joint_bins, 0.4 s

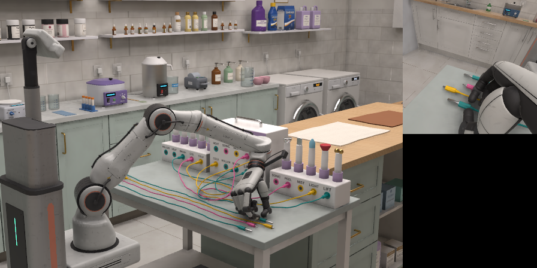R joints 27 37 78 -77 118 127, 476 -419 4, -7 -43 -90, -100 0 8, 5, tips 25 47 154, 26 85 157, 9 62 105, -14 57 93, -31 55 85. Torso joints 309. Base. Camera -1011 -1597 746, 69 69 -22, 70 -71 0

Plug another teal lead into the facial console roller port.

128 129 128 128 127 129 0 128 132 128 129 123 128 128 128 128 128 128 128 128 128 128 128 128 128 128
